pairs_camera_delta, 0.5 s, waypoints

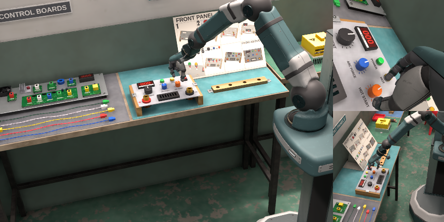R 50 -151 2034, 7 83 56, -67 -38 64, 24, tips 15 20 124, 15 74 125, 6 44 74. Base. Camera 1117, -6 -83 -56

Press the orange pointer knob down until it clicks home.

position x=+25 y=-8 z=-93 rotation rx=-0.1 ry=-2.5 rz=-1.4 grip=+24 thumb thumb_x=+0 thumb_y=-16 thumb_z=+0 index index_x=+0 index_y=+16 index_z=+0 middle middle_x=+0 middle_y=+0 middle_z=+0 | base forward=+0 left=+0 turn_left=+0.0
